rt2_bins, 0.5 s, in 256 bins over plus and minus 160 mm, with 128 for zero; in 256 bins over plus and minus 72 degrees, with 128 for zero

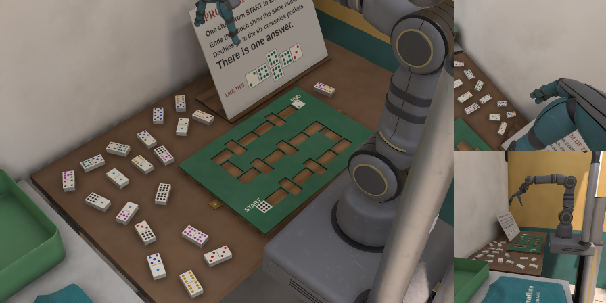R 466 -5 395, 0 0 -100, 100 0 0, 81, tips 13 -10 103, 18 89 104, 3 90 105. Base. Camera -203 695 1017, 48 -52 -70, -74 -68 0

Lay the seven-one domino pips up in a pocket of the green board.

0 129 128 128 128 128 128 0 128 128 128 128 128 128 128 128 128 178 137 123
